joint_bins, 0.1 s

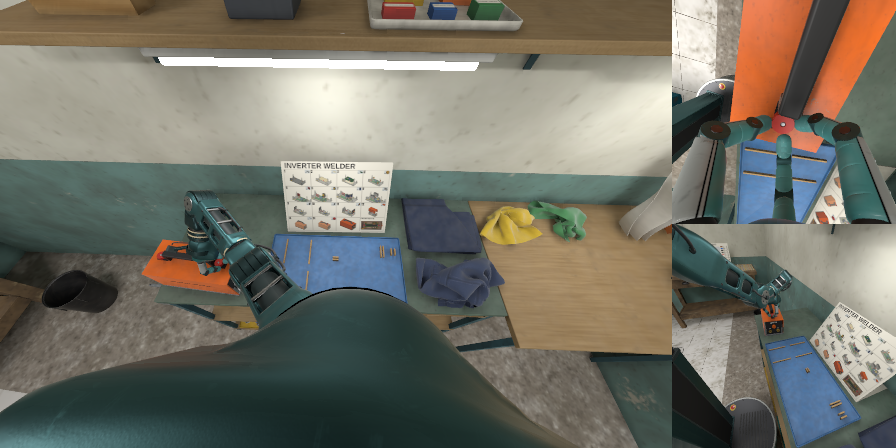R joints -54 44 53 39 -112 74, 316 443 147, -1 0 -100, 99 -17 -1, 22, tips 0 -25 151, 20 11 151, -9 5 147. Torso joints 783. Base. Camera 98 14 844, 53 10 -84, 19 -98 0

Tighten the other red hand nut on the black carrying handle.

128 128 128 128 128 128 41 128 127 128 130 129 128 127 129 128 128 128 128 128
